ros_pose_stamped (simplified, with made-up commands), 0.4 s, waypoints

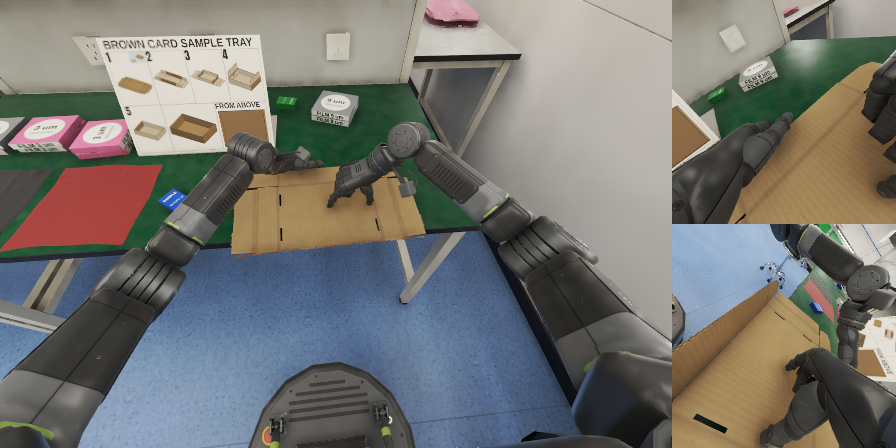R 566 -93 25, 12 2 -99, 0 100 2, 63, tips 15 -7 124, 15 99 125, 6 44 74, -10 40 66, -21 39 60. L 659 26 5, -8 -24 -97, -95 30 0, 0, tips 64 -96 80, 23 -80 105, 5 -84 112, -13 -78 106, -32 -68 91. Base. Head -6 46. Camera 150 -9 529, 57 -7 -82, -10 -99 2
right_pose: {position: {x: 0.5655, y: -0.0933, z: 0.0247}, orientation: {x: -0.001, y: 0.998, z: 0.008, w: 0.060}}
right_gripper: {position: 0.0630}
right_thumb: {thumb_x: 0.0146, thumb_y: -0.0068, thumb_z: 0.1239}
right_index: {index_x: 0.0150, index_y: 0.0990, index_z: 0.1255}
right_middle: {middle_x: 0.0059, middle_y: 0.0436, middle_z: 0.0744}
right_ring: {ring_x: -0.0097, ring_y: 0.0403, ring_z: 0.0660}
right_little: {little_x: -0.0214, little_y: 0.0388, little_z: 0.0597}
left_pose: {position: {x: 0.6595, y: 0.0264, z: 0.0046}, orientation: {x: 0.588, y: -0.799, z: 0.072, w: 0.102}}
left_gripper: {position: 0.0000}
left_thumb: {thumb_x: 0.0644, thumb_y: -0.0958, thumb_z: 0.0800}
left_index: {index_x: 0.0231, index_y: -0.0804, index_z: 0.1050}
left_middle: {middle_x: 0.0047, middle_y: -0.0842, middle_z: 0.1115}
left_ring: {ring_x: -0.0134, ring_y: -0.0783, ring_z: 0.1060}
left_little: {little_x: -0.0317, little_y: -0.0684, little_z: 0.0910}
base: {forward: 0.0000, left: 0.0000, turn_left: 0.000}
head: {pan: -0.101, tilt: 0.800}

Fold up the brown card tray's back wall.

right_pose: {position: {x: 0.5654, y: -0.0936, z: 0.0226}, orientation: {x: -0.001, y: 0.998, z: 0.009, w: 0.059}}
right_gripper: {position: 0.0613}
right_thumb: {thumb_x: 0.0157, thumb_y: -0.0046, thumb_z: 0.1247}
right_index: {index_x: 0.0145, index_y: 0.0992, index_z: 0.1254}
right_middle: {middle_x: 0.0066, middle_y: 0.0433, middle_z: 0.0747}
right_ring: {ring_x: -0.0097, ring_y: 0.0403, ring_z: 0.0658}
right_little: {little_x: -0.0212, little_y: 0.0387, little_z: 0.0598}
left_pose: {position: {x: 0.6571, y: 0.0261, z: 0.0057}, orientation: {x: 0.588, y: -0.799, z: 0.074, w: 0.101}}
left_thumb: {thumb_x: 0.0646, thumb_y: -0.0957, thumb_z: 0.0794}
left_index: {index_x: 0.0233, index_y: -0.0802, index_z: 0.1048}
left_middle: {middle_x: 0.0047, middle_y: -0.0847, middle_z: 0.1120}
left_ring: {ring_x: -0.0133, ring_y: -0.0782, ring_z: 0.1059}
left_little: {little_x: -0.0317, little_y: -0.0684, little_z: 0.0909}
head: {pan: -0.104, tilt: 0.800}
